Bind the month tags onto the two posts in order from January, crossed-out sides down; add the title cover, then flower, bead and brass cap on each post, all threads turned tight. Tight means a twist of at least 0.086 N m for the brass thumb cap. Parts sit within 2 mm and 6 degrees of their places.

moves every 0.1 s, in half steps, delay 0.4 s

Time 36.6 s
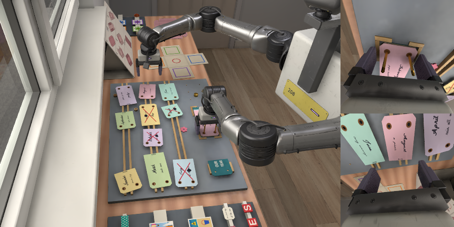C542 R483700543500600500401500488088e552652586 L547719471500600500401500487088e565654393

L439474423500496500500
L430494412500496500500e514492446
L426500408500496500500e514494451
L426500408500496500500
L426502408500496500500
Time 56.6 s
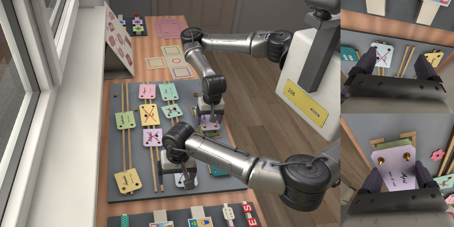C542 R546713476500600500401500488075e531665557 L511700395500600500401500488088e581645354

R500510500
R500510500
R500512500
R500512500
R500510500
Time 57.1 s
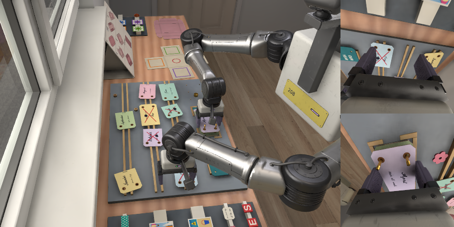C542 R546716476500600500401500488075e532667557 L511700395500600500401500488088e581645354

R500506500
hold
hold
R500500500500500500513
hold
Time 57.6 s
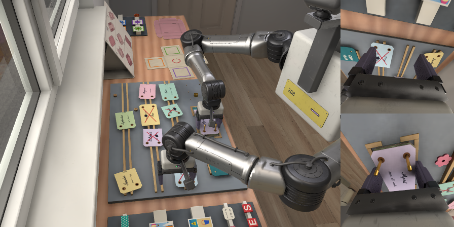C542 R546719476500600500401500488075e532668557 L511700395500600500401500488088e581645354

hold
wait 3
R500498500
R500470500
R496440501e491462502
R474428506
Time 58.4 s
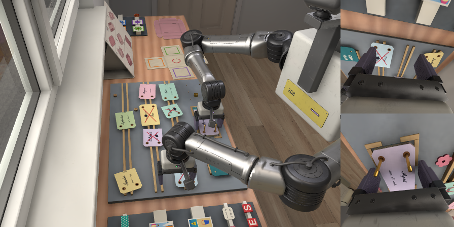C542 R546719476500600500401500488088e532668557 L511700395500600500401500488088e581645354

R448436513
R422460519500498500500
R404484524
R396498526500498500500
R393502526
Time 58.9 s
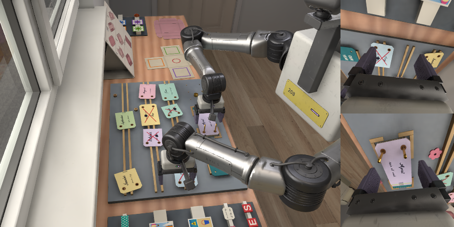C542 R543707477500600500401500487088e531660559 L511700395500600500401500488088e581645354

R393502526500498500500
R393500526
R393502526
R395508524501498502500
R405522521e490500482
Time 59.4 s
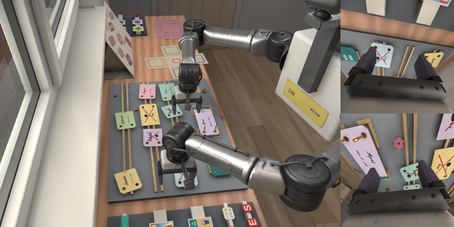C542 R520704483500600500401500486088e534658563 L511700396500600500401500488088e581645354

R419536516e489506478
R445540513e492512481
R468536506e497510490
R487522503e499508496
Re501502502
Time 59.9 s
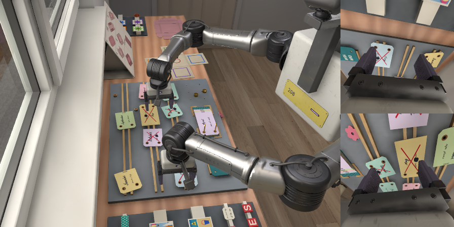C542 R491706490501600500401501485088e532658560 L511700395500600500401500488088e581645354

R500502500
hold
R500504500
R503516500
R503532500
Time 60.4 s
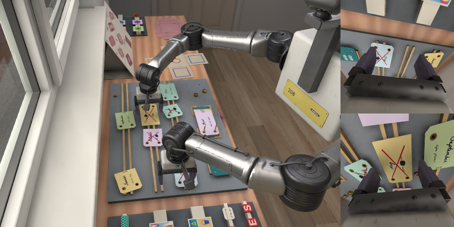C542 R485712491500600500401500485088e531659558 L511700395500600500401500488088e581645354

R503538500
R503530500
R501516502
R500506500
hold
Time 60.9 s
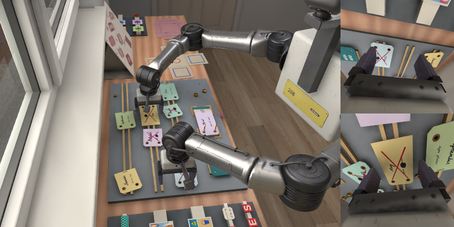C542 R485717491500600501401500485088e531662558 L511700396500600500401500488088e581645354

hold
R500500500500500500481
hold
hold
hold
hold
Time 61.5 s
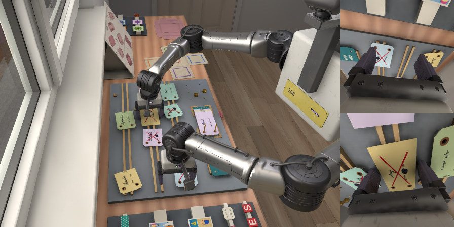C542 R485720491500600501401500485088e531663558 L511700395500600500401500488088e581645354

hold
R500496500 L498498504503500500500
R499470498 L491480529524498503500
R500438497497500500500 L482456560551498507500
R502410490486500499500 L474434583573498509500
R504398480473500496500 L471424596584500510500e498540501
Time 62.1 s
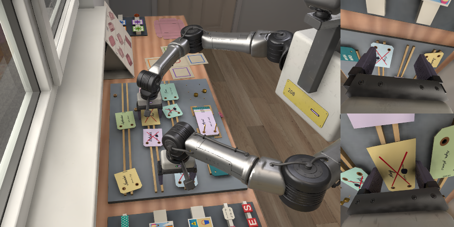C542 R485720491500600501401500485075e531662558 L511700396500600500401500488088e581645354

R507394468457502492500 L471418601589500508500e496552511
R511396457444502490500 L469414603590500510500e493564522
R512396450433502489500 L469412600593498510500e486570533
R514396446428502490500 L470412597592498509500
R513392444427504489500 L470410594589500508500
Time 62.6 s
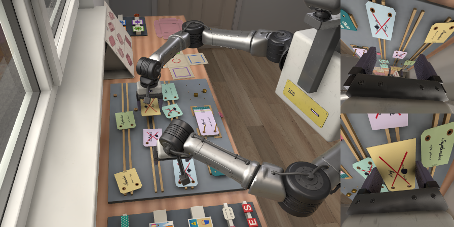C542 R486700488502599487401500485075e532656562 L505685414494585552401500487088e581653354

R511390446426502487500 L473414594584500510500
R511390448424502488500 L474428593567498508500
R512390450426502490500 L480448591548498504500e478536582
R512396453431502490500 L488470576527500504500e482514562
R509406458437502491500 L492488552511500501500e487502540
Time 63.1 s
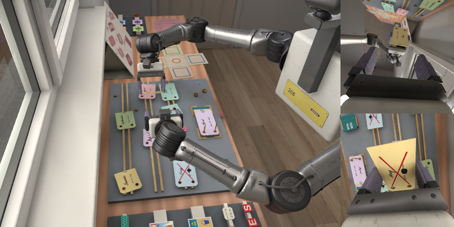C542 R489672475509573433401501487075e536657567 L497662439489521597401503488088e576672368

R507428468449502493500 L495496525
R505452478466502494500
R502476487482502497500 L501500502
hold
hold
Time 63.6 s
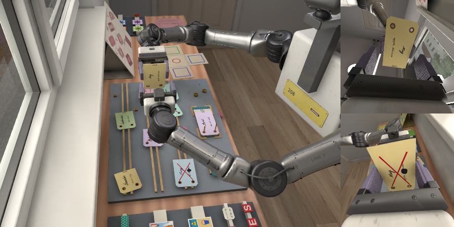C542 R492645463512521403401502488075e536664566 L493652457488491599401503488088e572676382

hold
hold
hold
hold
R500502497
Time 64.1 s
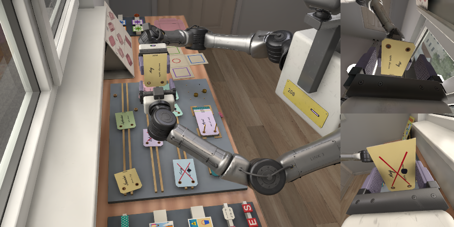C542 R492641461512509401401502489075e536666565 L493652458488491599401503488088e572676382

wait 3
L499500514
L496498527
L496498529
L496498520
L498500510
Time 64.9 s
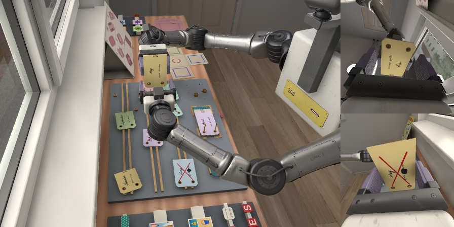C542 R493641461512509401401502489075e536666565 L493652458488491599401503488088e572676383

hold
hold
hold
L500500500500500500481
hold
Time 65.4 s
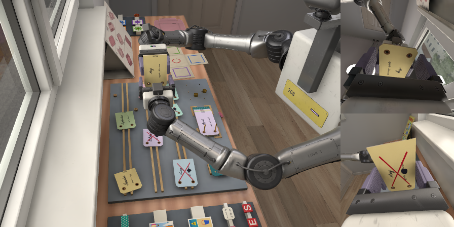C542 R493641461512509401401502489075e536666565 L492652463488491599401503488088e571676386

hold
hold
hold
hold
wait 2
R500500500500498500513
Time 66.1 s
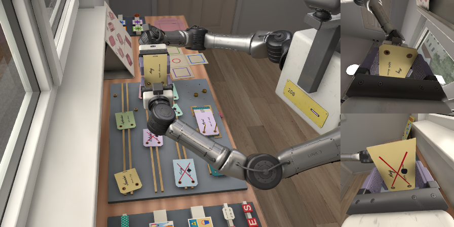C542 R493641461512509401401502489075e536666565 L492652463488491599401503488075e571676386

hold
R500500500500500500500
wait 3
R497498518 L507506486494500500500
R494496552e519490531 L521520466483500499500
R495502583506500500500e531480552 L544540468463500497500
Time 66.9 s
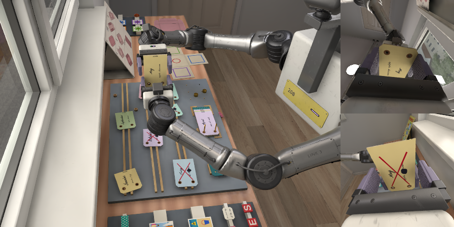C542 R493641461512509401401502488088e536666565 L492652463488491599401503488075e571676386

R498516599515500503500 L567560495441500495500e518456413
R503542602532500504500 L582574519425500493500e509422424
R511566596548500507500 L586578527421502491500e501394446
R519582587556498507500 L587578525420502489500
R522590584559498508500 L588576523418502491500
